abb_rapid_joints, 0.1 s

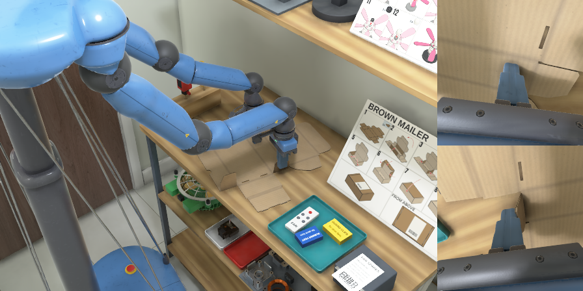R joints -7 28 60 0 -87 11, 591 -157 55, 0 0 -100, 7 100 0, 0. L joints -16 42 26 8 -67 9, 606 33 15, -1 -13 -99, 7 99 -13, 0. Torso joints 769. Base. Camera -146 -1256 1282, 32 69 -65, 89 -46 -5
T_ROB_R: MoveAbsJ [-6.6,27.6,59.7,0.0,-87.5,10.6], vmax, fine, tool0;
T_ROB_R: g_MoveTo 0.0;
T_ROB_L: MoveAbsJ [-16.2,42.2,25.7,8.1,-66.5,9.0], vmax, fine, tool0;
T_ROB_L: g_MoveTo 0.0;
Set_torso [768.9];
Set_base [0.0,0.0,0.0];

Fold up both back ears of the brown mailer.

T_ROB_R: MoveAbsJ [-8.0,28.9,56.7,2.9,-85.3,12.2], vmax, fine, tool0;
T_ROB_L: MoveAbsJ [-16.1,43.8,21.3,8.4,-63.9,8.4], vmax, fine, tool0;
